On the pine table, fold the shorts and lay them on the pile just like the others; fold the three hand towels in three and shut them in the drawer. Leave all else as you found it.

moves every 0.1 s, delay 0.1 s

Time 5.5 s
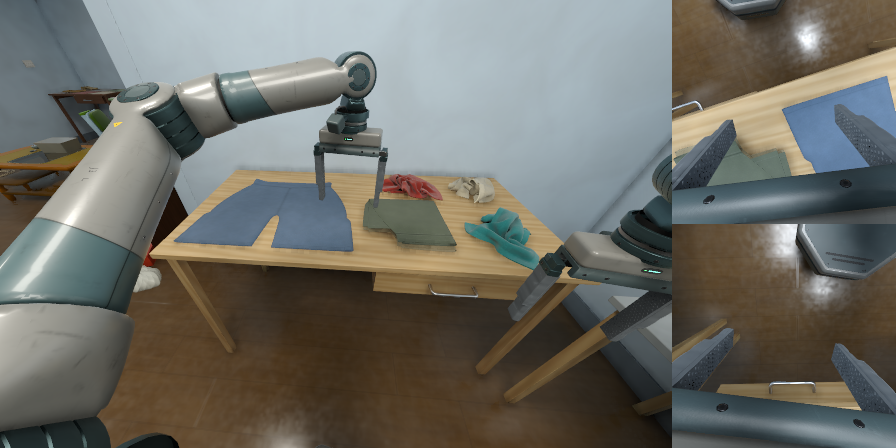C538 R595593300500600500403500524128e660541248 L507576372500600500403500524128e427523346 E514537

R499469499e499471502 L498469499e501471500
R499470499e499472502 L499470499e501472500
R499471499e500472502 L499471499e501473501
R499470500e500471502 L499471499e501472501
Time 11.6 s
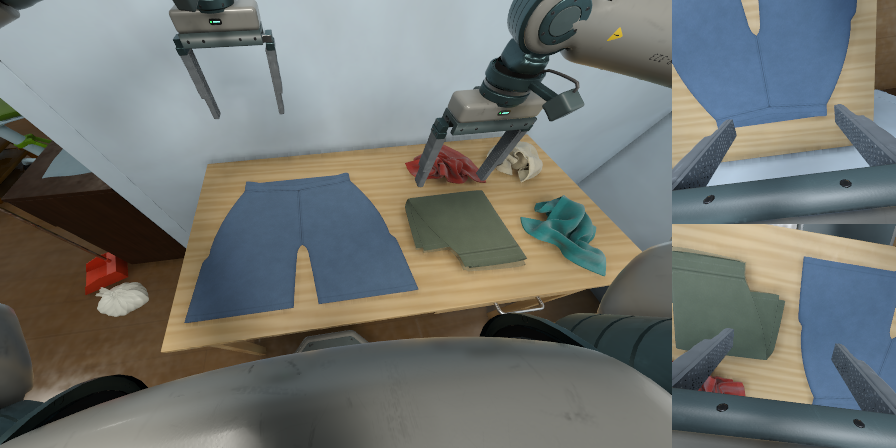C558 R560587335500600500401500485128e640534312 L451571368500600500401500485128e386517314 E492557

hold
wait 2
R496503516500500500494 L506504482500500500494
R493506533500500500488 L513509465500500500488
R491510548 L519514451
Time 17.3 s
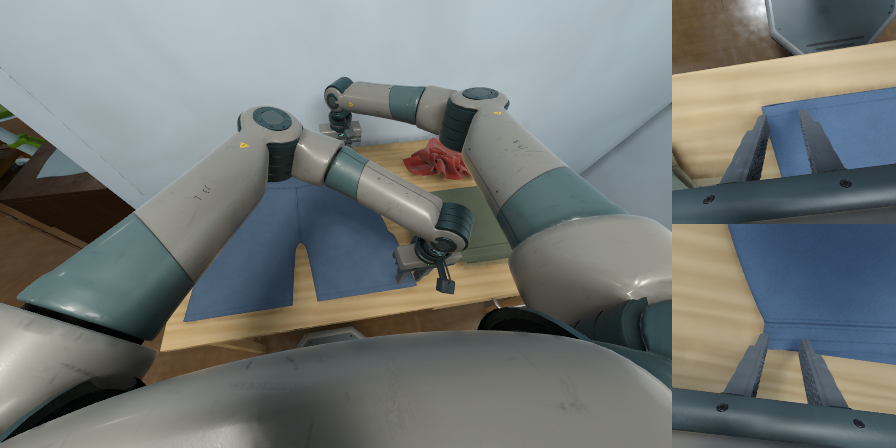C558 R502650405500600500401500485040e566565350 L549652300500600500401500484040e471562328 E491557

R500519498 L499515499e498520497
R500514498 L499512499e497520497
R500510498 L499508499e496520497
R500508498 L499507499e495520497
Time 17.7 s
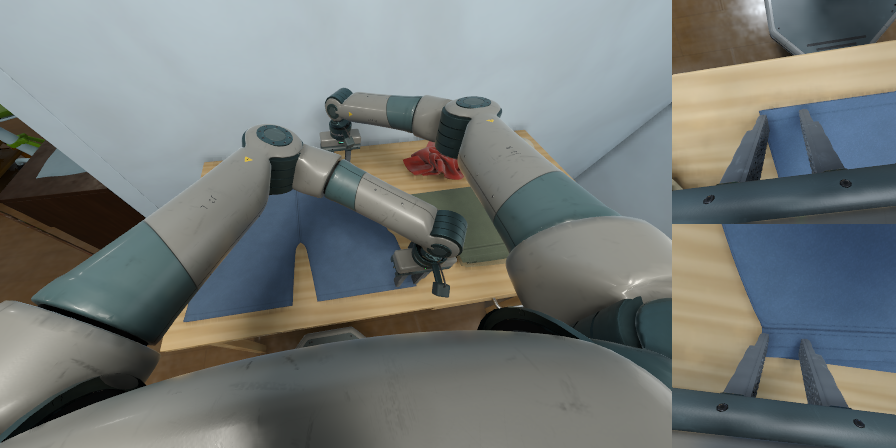C558 R502656404500600500401500485040e565569349 L549657300500600500401500484040e471569326 E491557

R499506499 L499505499e498515497
R499504499
hold
R500504499
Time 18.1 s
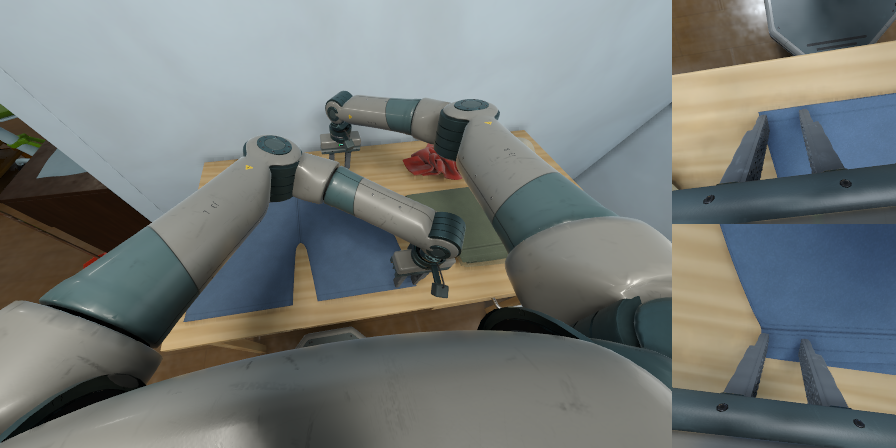C558 R502658405500600500401500485040e564570350 L549658300500600500401500484040e470574326 E491557

hold
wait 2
R500503499500500499493 L499502499500500500493
R500502499500500499490 L499501499500500500490
R500501498
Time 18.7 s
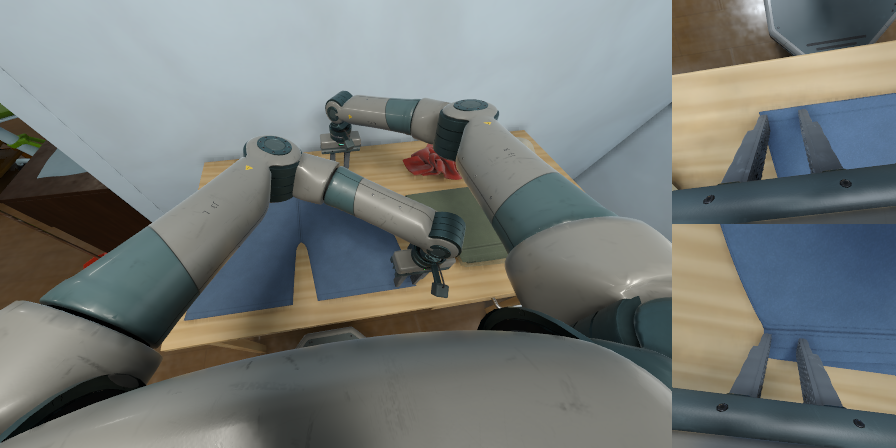C558 R502658405500600500401500485030e564570350 L549658301500600500401500485030e470574326 E491557

R500501498500500500492 L500501499500500500493
hold
hold
hold
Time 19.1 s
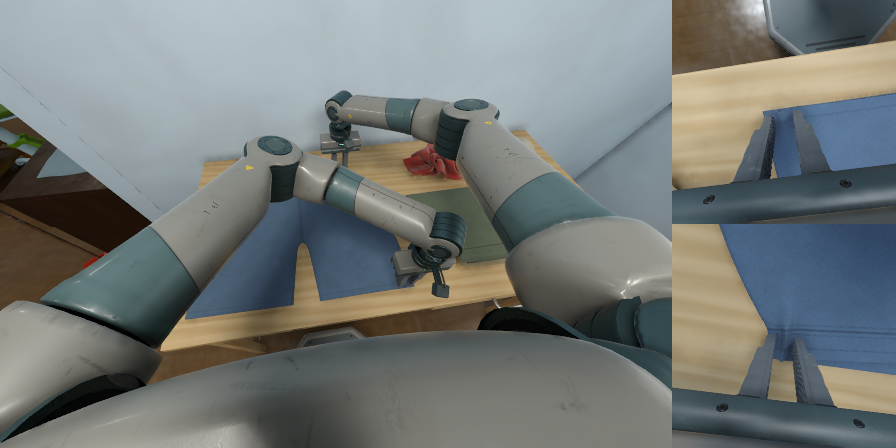C558 R502658404500600500401500485023e564570350 L549658300499600500401499485024e470574326 E491557

R500502499500500499496 L499501499500500499495
hold
R500502499500500499494 L499501499500500499494
hold
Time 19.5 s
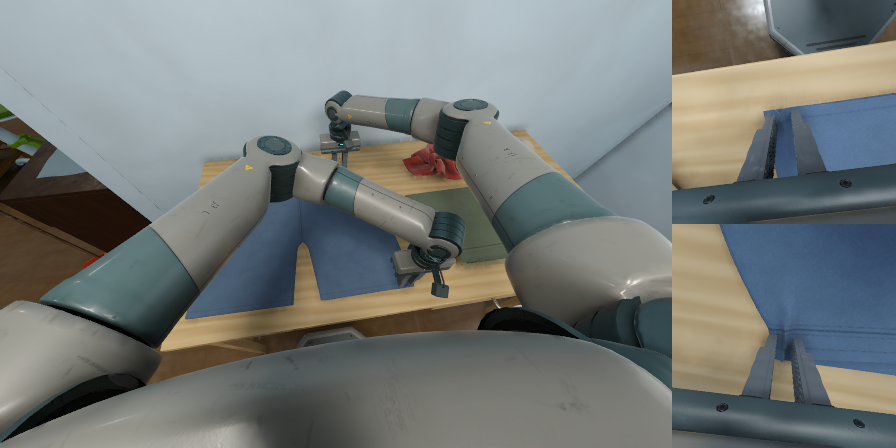C558 R502658405500600500401500485015e564570350 L549658300500600500401500485014e470574326 E491557

hold
R501502499501500500493 L500501499500500500493
R501502499501500500493 L499501499500500500493
R501503499 L499501499500500500495
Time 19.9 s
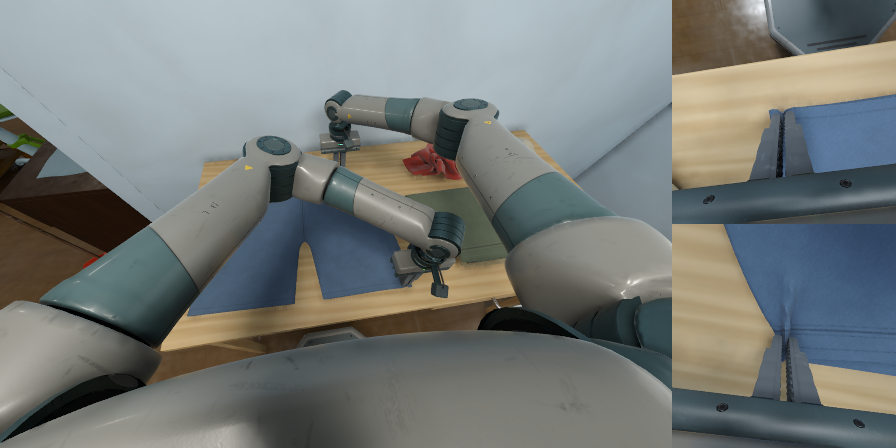C558 R502657405500600500401500485007e564570350 L549658300500600500401500485004e470574326 E491557

hold
hold
hold
hold
hold
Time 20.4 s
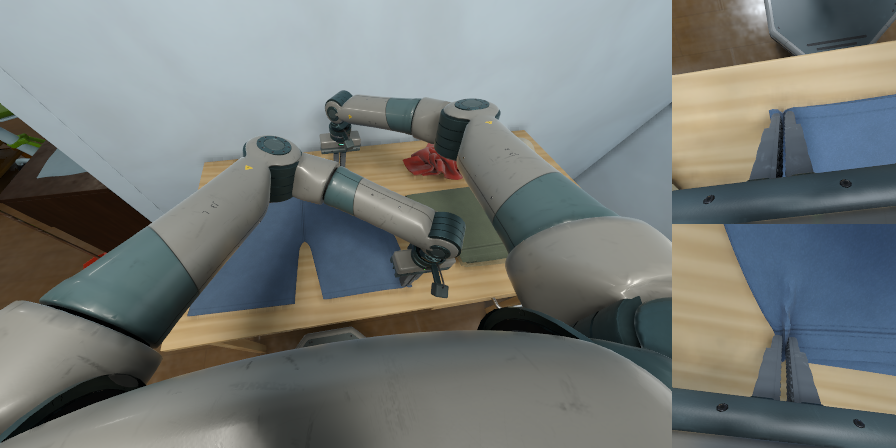C558 R502657405500600500401500485007e564570350 L549658300500600500401500485002e470574326 E491557

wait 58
R500498499 L499495500499500500500
R500494499501500500500 L499488500498500500500
R500490499502500500500 L498482500497500499500
R499487499503500500500 L496477499496500499500
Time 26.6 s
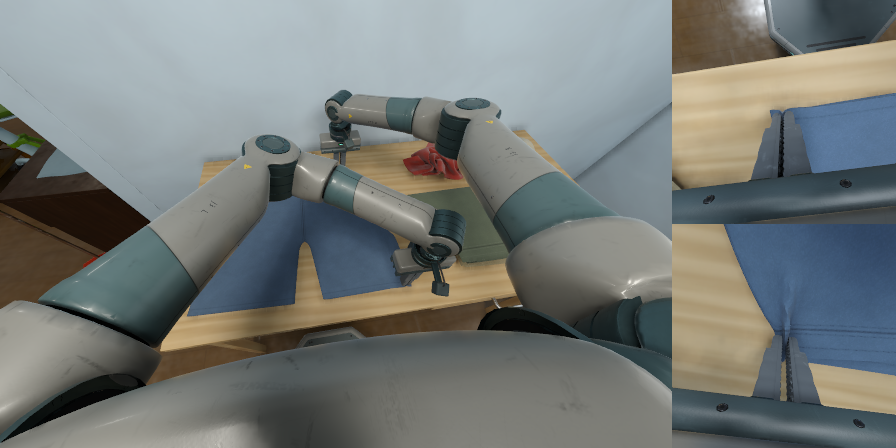C558 R502656404500600501401500485007e565569349 L548655300500600498401500485002e469573326 E491557

R498485498503500500500 L494474499495500499500
R496484498503500500500 L493472499494500499500
R495483499503500500500 L491470499493500499500
R493482499503500501500 L488468499492500499500
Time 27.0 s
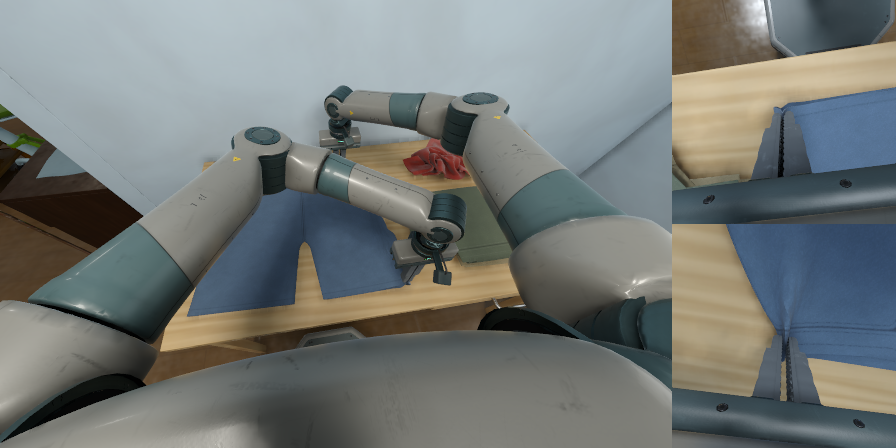C558 R502653404500600504401500485007e567567350 L547648300501600493401500484002e466571327 E491557

R492481498504500501500 L485465498491500498500
R490480497504500501500 L483463497491501498500
R489479497504500500500 L479462497491500498500
R487478498504500500500 L476461497491500498500
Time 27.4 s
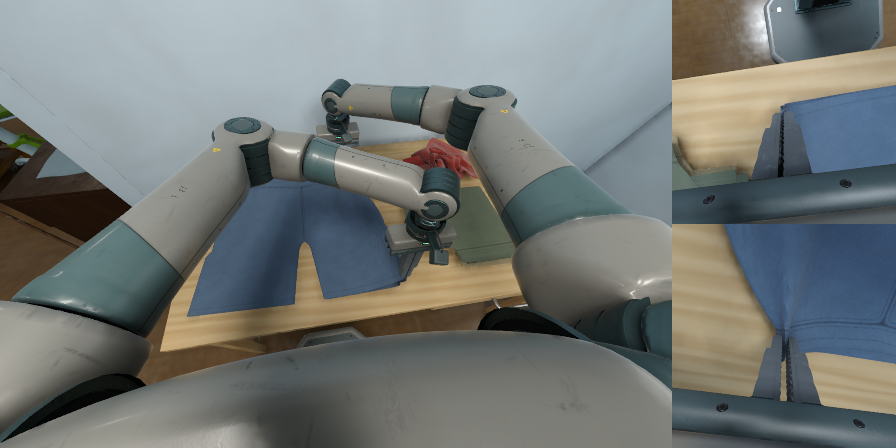C558 R499647404499600507401500485007e568564350 L543638300503599484401501485002e459568329 E491557

R486478498504500500500 L472460496490500498500
R484479497504500501500 L469460496490500498500
R482479496504500501500 L466460495489500498500
R480478496505500501500 L462460494490500498500
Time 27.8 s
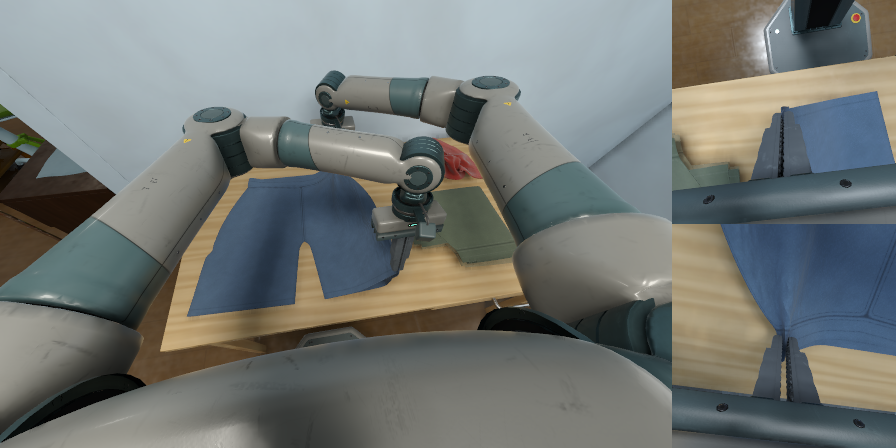C558 R495641403498599511401500485007e568561350 L534626299506597475401502484002e449564331 E491557

R478478496505500501500 L459461494490500497500e450489502
R476479496505500501500 L455462493490500497500e447489500
R474480496505500501500 L452463493490500497500e446493497
R473481496505500500500 L450465493491499497500
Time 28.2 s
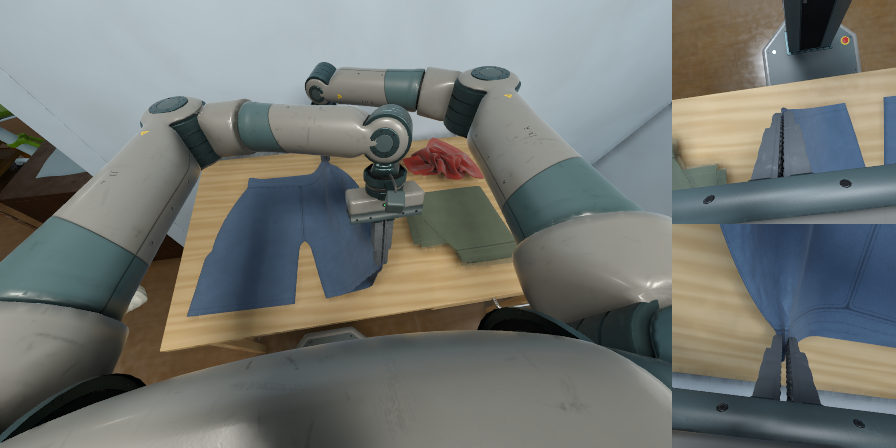C558 R489634402497599516401500485007e565557351 L522614298509593465401503484002e435560332 E491557

R473483495505500500500 L448468492492499497500
R472484494505500501500 L446471492493499497500
R472486495505500501500 L445475491493499497500
R471487495505500501500 L445478491494499497500
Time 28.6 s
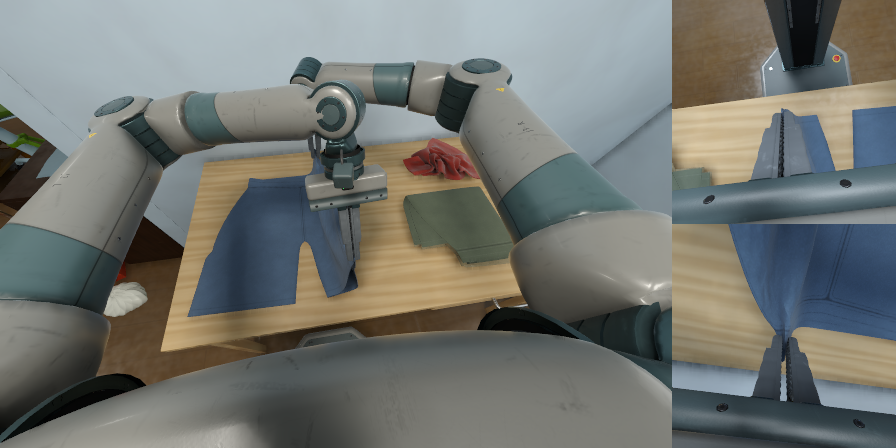C558 R481630401497598521401500485007e560554351 L506604296513590457402505482002e417559330 E491557

R471489495505500501500 L445482491495499496500
R472491495505500501500 L446485492497498496500
R474494495506500501500 L449490492498498496500
R476496496506500501500 L453494492499498496500
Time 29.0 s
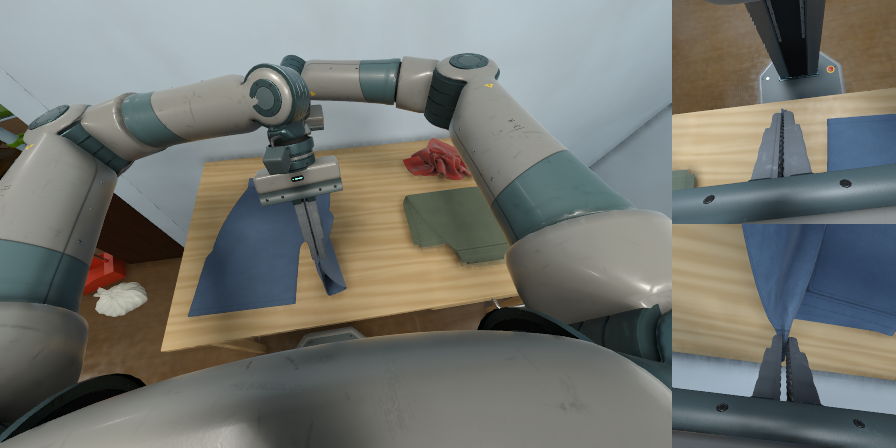C558 R472627400496596526401500485007e554553351 L489599294518587454402509480002e398559324 E491557

R476499496506500501500 L455499492500498496500
R476501496505500501500 L454502492501498496500
R475503495505500501500 L451507492502497496500
R474505495505500501500 L449511491503497496500
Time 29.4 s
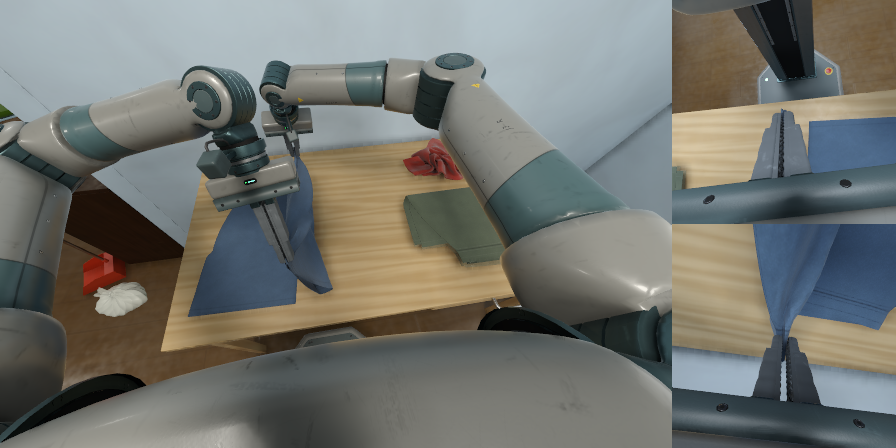C558 R464627399495595532401500485007e549552351 L475599292523586454403514478002e381561314 E491557

R473507495505500501500 L448515491504497496500
R473509495505500501500 L448518491506497496500
R473510495505500501500 L448522491507497496500
R474512495505500501500 L449524491508497495500
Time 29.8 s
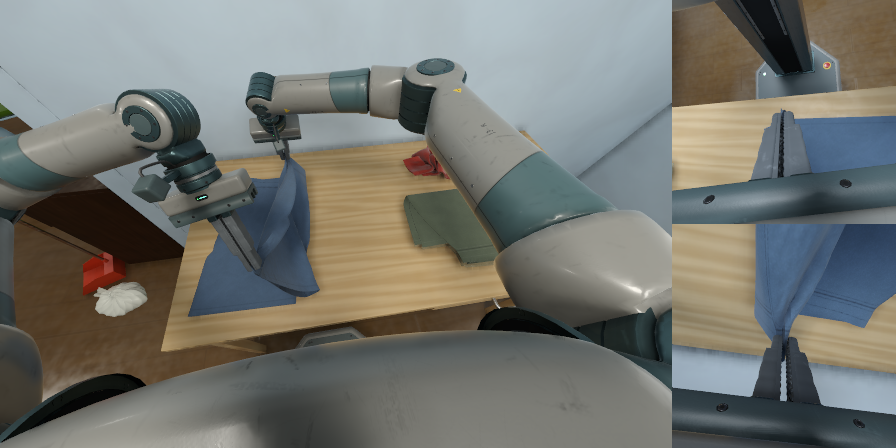C558 R456629398495593537401500485007e542554350 L459603290529587460405520475002e362564298 E491557

R475513496505500501500 L451527491508497495500
R477515496505500501500 L453529491508498495500
R478515496505500501500 L456531492509498495500
R479516496505500501500 L458533492510498495500
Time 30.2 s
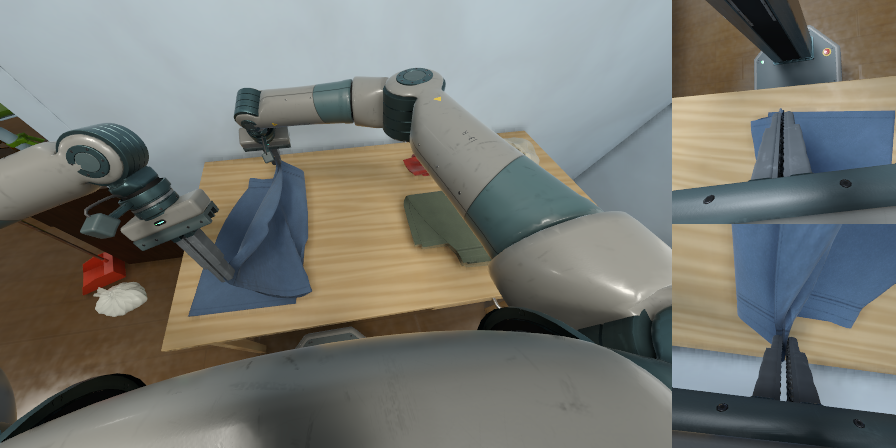C558 R448634397494591541401500485007e535557349 L443612287535588468407528474002e347567275 E491557

R480517496505499501500 L461534493510497495500
R482517497505499501500 L463535493510497495500
R484517497 L467535494510497495500
R485517497 L470534494511498495500
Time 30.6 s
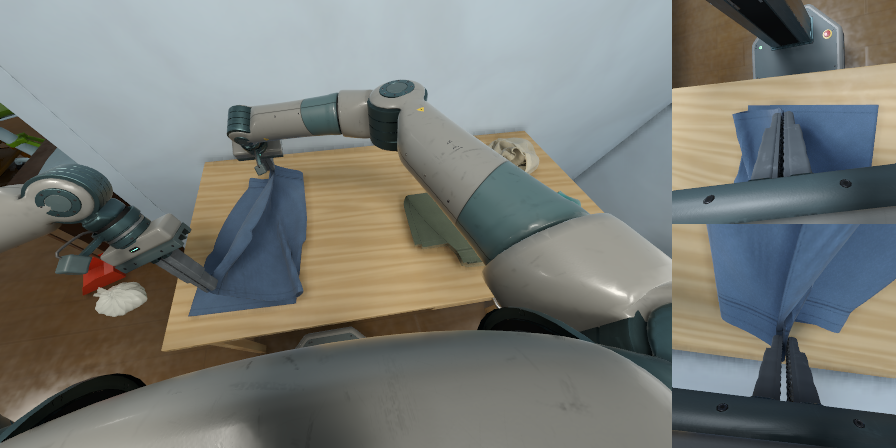C558 R442639396493589545401500485007e528561347 L431623285541588478410536475002e338566250 E491557

R487517498 L473534495511498494500
R489517498 L476533495510498494500
R490516498 L480532496510498494500
R492515498 L483530496509498495500
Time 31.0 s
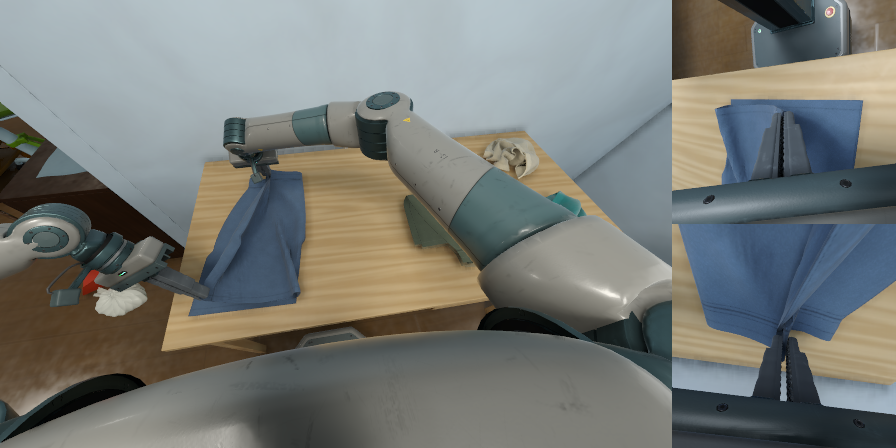C558 R437645395493588546401500484007e523565345 L423634284548587489413545477002e334562232 E491557

R493514498 L485528496509499495500
R494514498 L487527497508499495500
R496512499 L489525497508499495500
R497511499 L491522498507499496500
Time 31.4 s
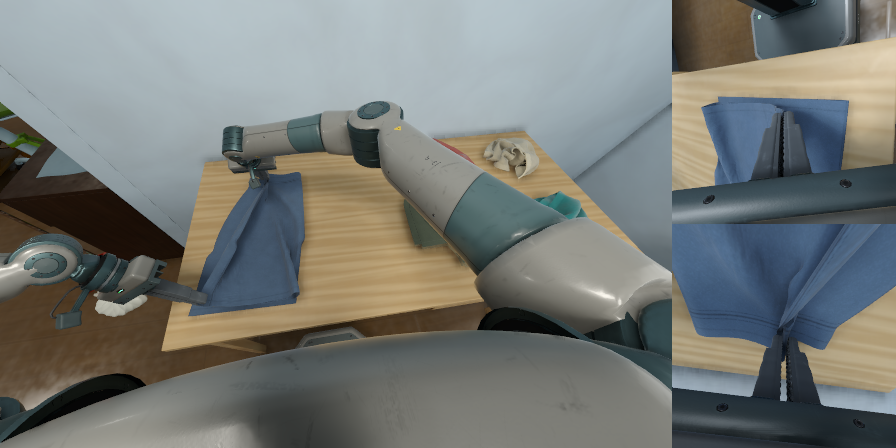C558 R435650395493588546401500485007e520568343 L418643283553585497417552481002e334558222 E491557

L495515497
R499504499 L497508498
hold
hold
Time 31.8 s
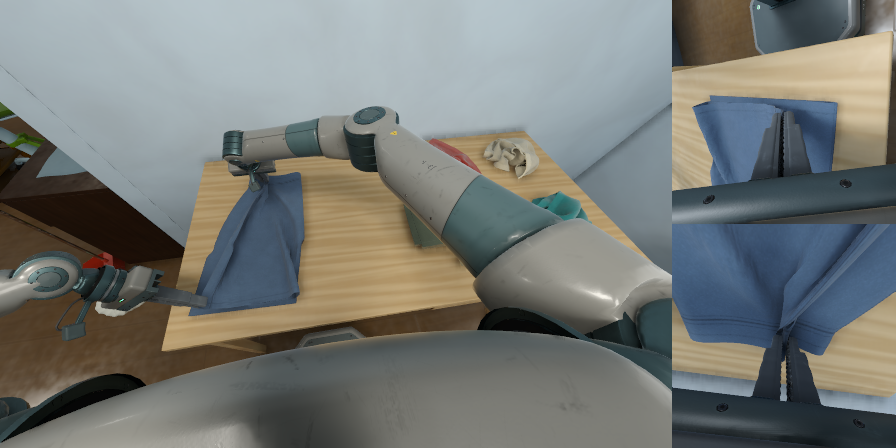C558 R434652395493588546401500484007e518570342 L416648283555583502418555483002e334556219 E491557

L501499499
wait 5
R501499500501502497500 L500500498501500495500
R500500500502504494500 L499502498503500491500
R498500499503505492500 L497504497504500488500
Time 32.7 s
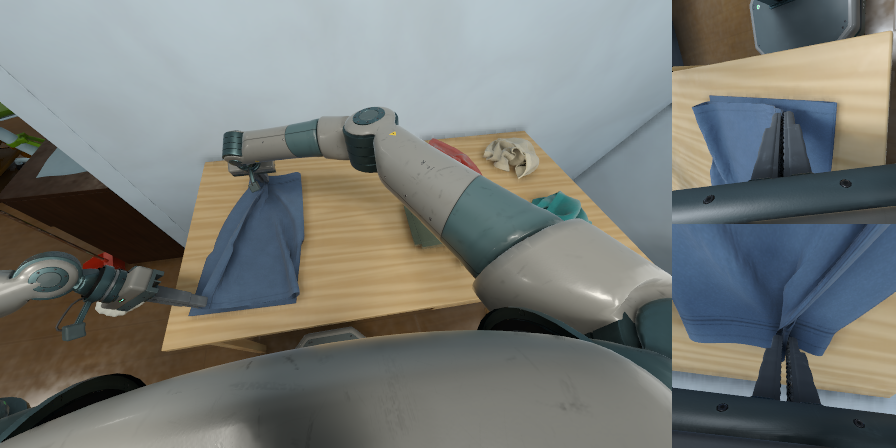C558 R434653395493588546401501485007e518570342 L416648283556583502419556483002e334556219 E491557

R497500499504506491500 L496505498505499487500
R498499499504506490500 L495504498505499487500
R498499500504506490500 L495504498505499487500
R497498500505505491500e461514474 L495504498505499487500
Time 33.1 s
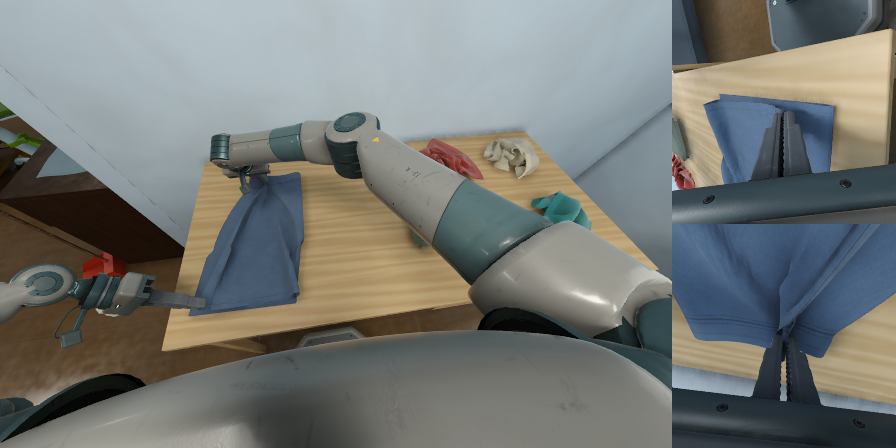C558 R433653395504587549401510491007e508570337 L415650283567574506427567486002e334554216 E491557

R497498499504505491500e464521470 L495504498505499487500
R498499498e473529474 L495504498505499487500
R501500498502503495500e482529477 L495503498505499488500
R504500499 L497502498504499491500
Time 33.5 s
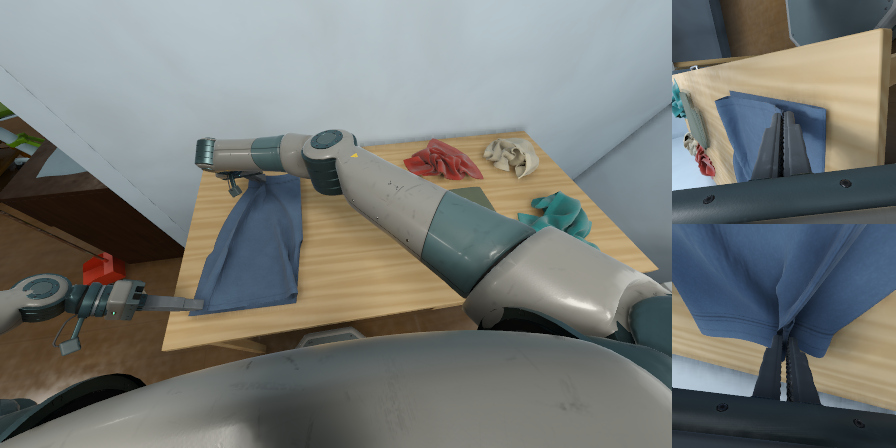C558 R431653395515584552402520497007e498575329 L413651282576564510437577489002e334554215 E491557

hold
hold
hold
R502499500
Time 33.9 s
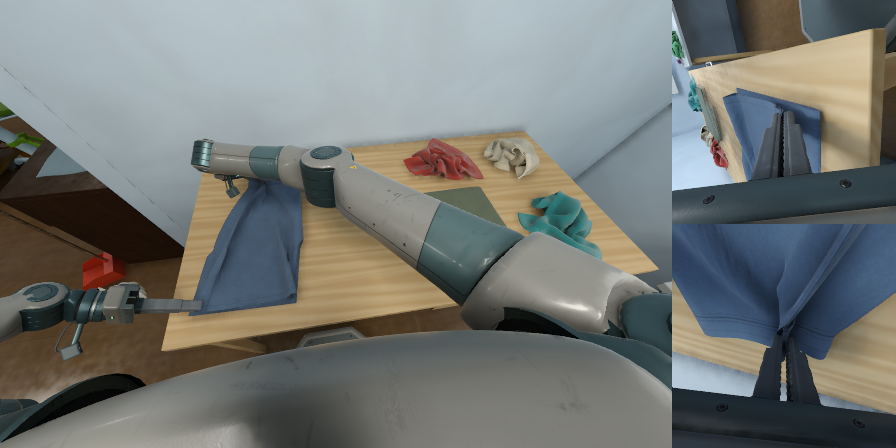C558 R432653395518584552403522498007e497580327 L412652282581557513443582491002e334555215 E491557

hold
hold
hold
R501499499501500500517 L500499499500501500522
hold
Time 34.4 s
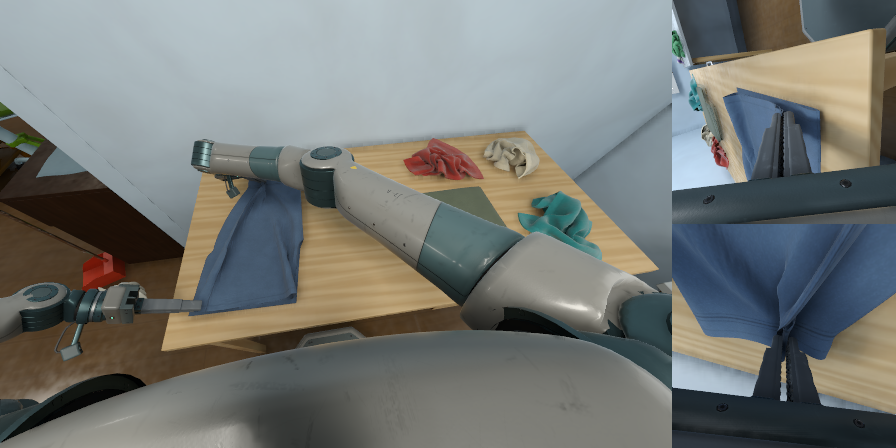C558 R432653395518583552403522498009e497580327 L412652282581557513444582491002e334555215 E491557

hold
R500498498
hold
R499498498500499501500 L500499499
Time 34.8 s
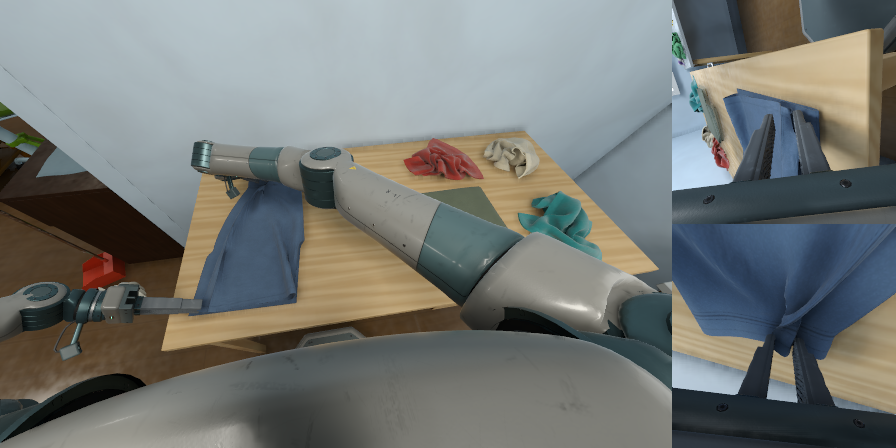C558 R432653395518583553403522499024e497580326 L412652282581557512444582491024e334555215 E491557

R494497497499498503500 L495498498
R487496497499497505500 L488497497
R482494496499496508500 L482496497500500501500
R479492495499495510500 L478494496500500502500
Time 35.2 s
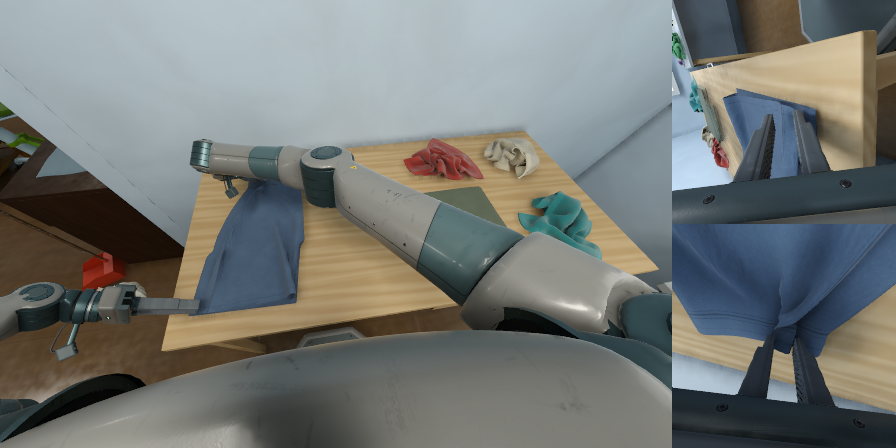C558 R429652395515584552402520496024e497580327 L410651281581557512443582491024e334554215 E491557

R479489495498494511500 L476490496499500506500
R481485494498493511500 L475484495499500509500
R485478492498493511500e521499514 L478478495498500512500
R492470489498493511500e529499519 L481472496498500515500
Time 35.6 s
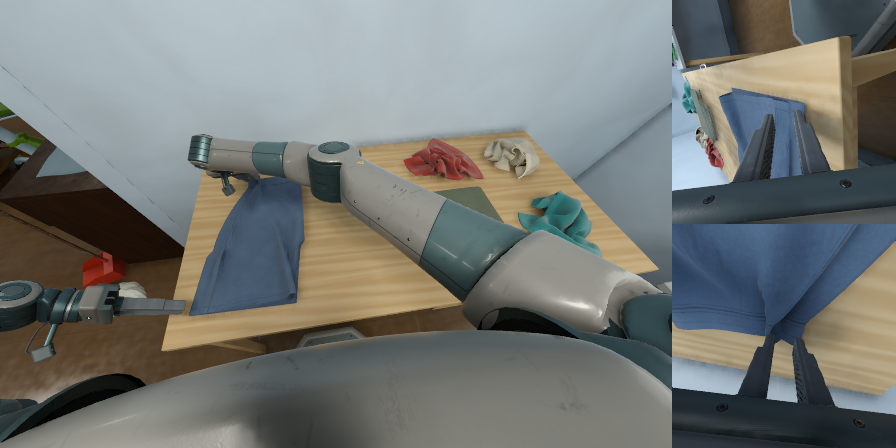C558 R422649393502586551401509490024e500579329 L402648280578562512439578491024e335550212 E491557

R499462487499494511500 L486467497498500516500
R505458487499495509500 L490465498498500515500
R506467490499496507500 L494473498499500511500
L497483499
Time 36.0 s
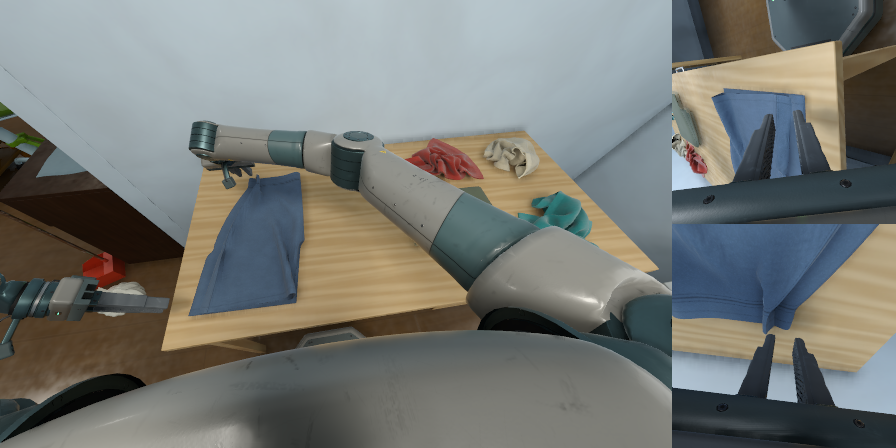C558 R421638390490586550401497484024e511578336 L397639280567574510427567489024e336540206 E491557

R502491497
L500497500500500501500
hold
hold
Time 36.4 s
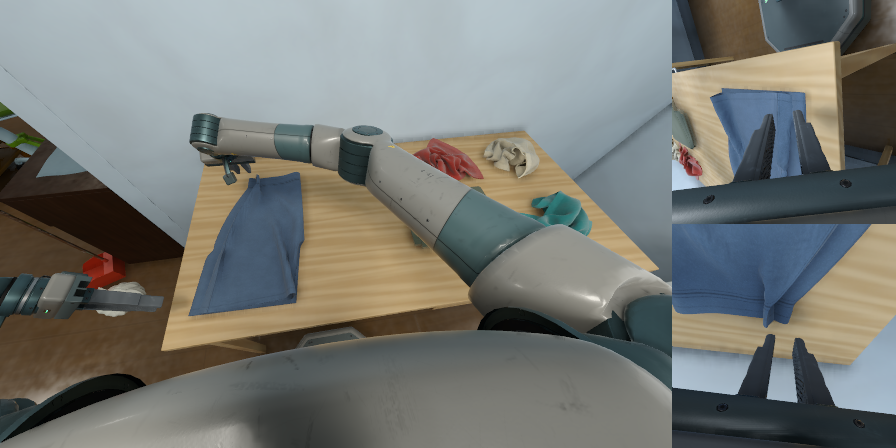C558 R422635389487586549402495482024e515577339 L397636280564576510424564489024e337537204 E491557

hold
R502499499
hold
R502500499 L502499499
R503500499 L503499499
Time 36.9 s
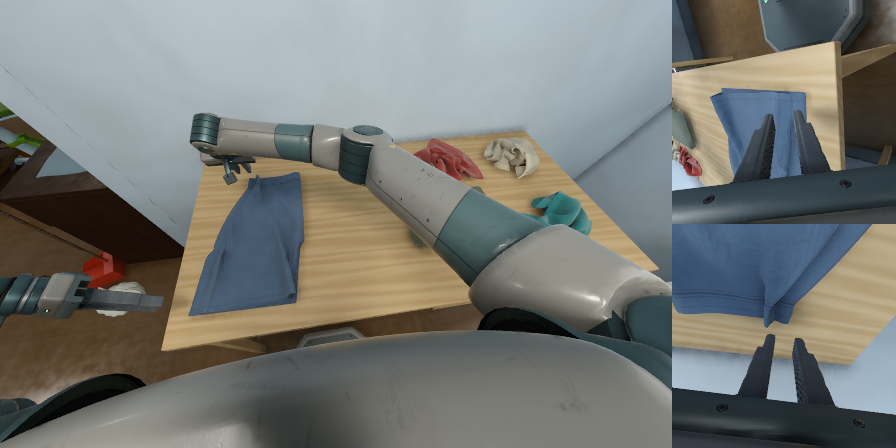C558 R422635389487586549402495482024e515576339 L397636280564577510424564489024e337537204 E491557

hold
hold
hold
hold
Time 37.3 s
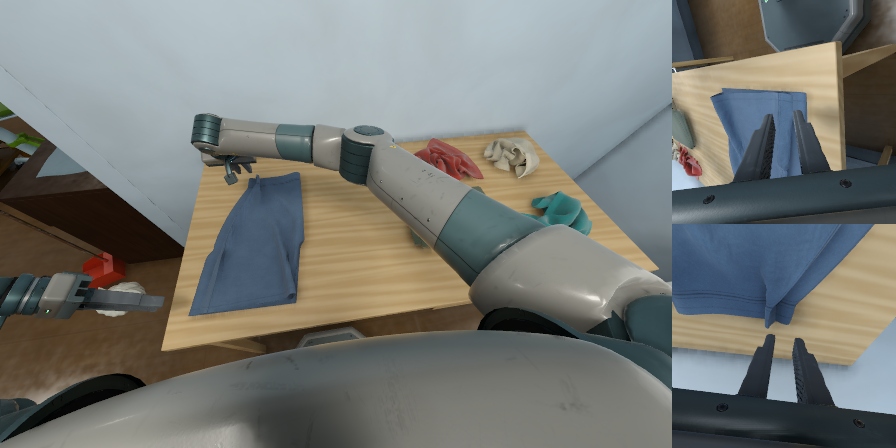C558 R422635389487586549402495482024e515577339 L397636280564577510424564489024e337537204 E491557

R513494495499503500500 L507500504501507503506
R526489491498505500503 L513500509503514506512
R537484488496507500500 L518501514504519509500
R541483487496508499504 L519501515505521511506
R542483486495509499500 L518502515505522512500
